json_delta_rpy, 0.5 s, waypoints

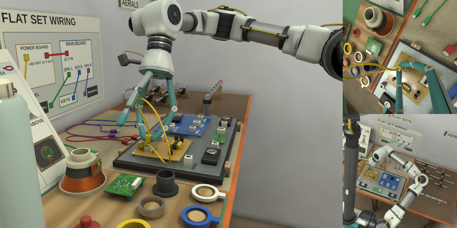R 568 122 808, -2 37 -93, -2 -93 -37, 93, tips 0 -138 177, 10 1 200, -10 4 200. Base. Camera 321 669 1042, 32 -90 -29, -94 -33 1

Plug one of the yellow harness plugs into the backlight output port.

{"arm": {"position": {"x": -0.8, "y": -0.2, "z": -4.3}, "grip": 0.52, "thumb": {"thumb_x": 0.0, "thumb_y": -0.1, "thumb_z": -0.1}, "index": {"index_x": -17.6, "index_y": 1.3, "index_z": -5.2}, "middle": {"middle_x": 18.5, "middle_y": -0.1, "middle_z": -5.8}}, "base": {"forward": 0.0, "left": 0.1, "turn_left": 0.0}}
